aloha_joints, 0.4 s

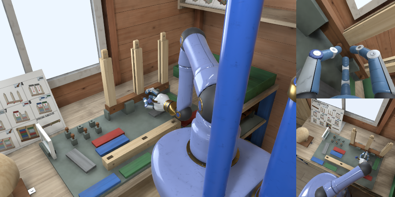R joints 35 72 4 115 -33 -87 53, 593 -167 858, 99 1 -11, 6 -87 50, 23, tips 0 -20 146, 17 10 146, -17 10 146. Torso joints 580. Base. Camera -272 500 1519, 67 -52 -53, -63 -78 -3
[0.610, 1.251, 0.069, 2.009, -0.582, -1.519, 0.928, 0.16, 0.000, -0.020, 0.146, 0.017, 0.010, 0.146, -0.017, 0.010, 0.146, 0.580, 0.000, 0.000, 0.000]

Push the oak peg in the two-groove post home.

[0.605, 1.251, 0.079, 1.989, -0.573, -1.497, 0.931, 0.16, 0.000, -0.020, 0.146, 0.017, 0.010, 0.146, -0.018, 0.010, 0.146, 0.580, 0.000, 0.000, 0.000]
